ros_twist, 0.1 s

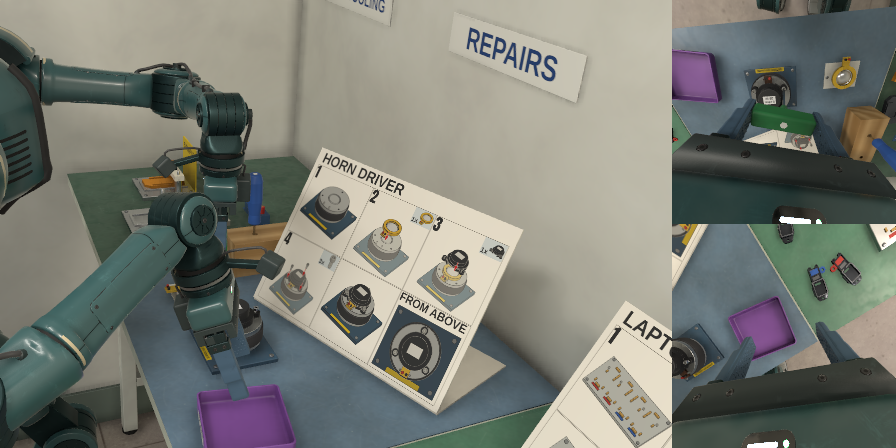R 407 -333 146, 32 -10 -94, -15 -99 5, 85. L 410 -50 177, 0 0 -100, 10 99 0, 75. Base. Camera 293 -1089 707, 25 87 -42, 97 -24 9

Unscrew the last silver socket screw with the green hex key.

right_twist: {linear: {x: 0.000, y: 0.000, z: 0.000}, angular: {x: 0.00, y: 0.00, z: 0.00}}
right_gripper: {position: 0.085}
left_twist: {linear: {x: 0.003, y: 0.002, z: 0.000}, angular: {x: 0.00, y: 0.01, z: 1.96}}
left_gripper: {position: 0.066}
cmd_vel: {linear: {x: 0.000, y: 0.000}, angular: {z: 0.00}}
